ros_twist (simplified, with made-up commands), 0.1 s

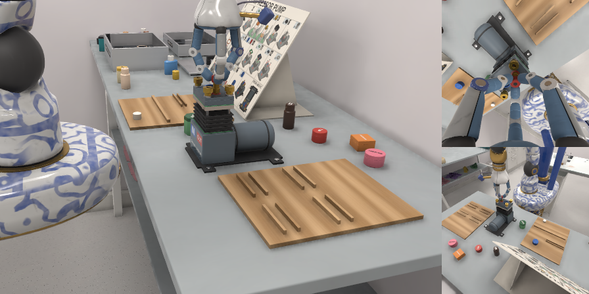R 419 -3 179, 1 -1 -100, -94 -35 0, 13, tips 0 -14 146, 12 7 146, -14 8 146. Base. Camera 167 -825 406, 28 87 -40, 96 -29 3

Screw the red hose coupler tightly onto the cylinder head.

twist: {linear: {x: -0.004, y: 0.006, z: 0.009}, angular: {x: 0.01, y: 0.00, z: 0.22}}
gripper: {position: 0.000}
thumb: {thumb_x: 0.000, thumb_y: -0.041, thumb_z: 0.023}
index: {index_x: 0.056, index_y: 0.036, index_z: 0.043}
middle: {middle_x: -0.064, middle_y: 0.036, middle_z: 0.044}
cmd_vel: {linear: {x: 0.000, y: 0.000}, angular: {z: 0.00}}
